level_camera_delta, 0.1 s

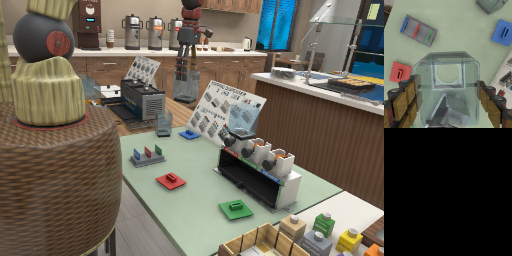R -4 206 1123, 0 100 0, 45 0 89, 77. Base. Camera 1337, 3 36 93, 100 -8 0

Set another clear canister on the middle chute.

R521445485500505501491 B500500500
